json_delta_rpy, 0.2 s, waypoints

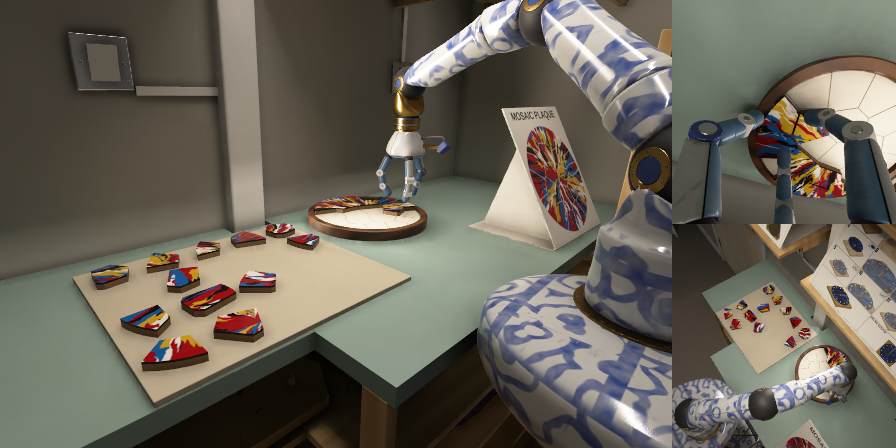R 593 -228 61, 1 -1 -100, 16 99 -1, 53, tips 0 -35 147, 30 17 147, -30 18 147. Base. Camera 28 541 294, 68 -66 -32, -69 -72 1

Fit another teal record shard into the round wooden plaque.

{"arm": {"position": {"x": 0.1, "y": -0.2, "z": 0.1}, "rotation": {"roll": 0.8, "pitch": 0.3, "yaw": 0.4}, "grip": 0.37, "index": {"index_x": -0.4, "index_y": -0.1, "index_z": -0.1}, "middle": {"middle_x": 0.0, "middle_y": 0.2, "middle_z": -0.1}}}
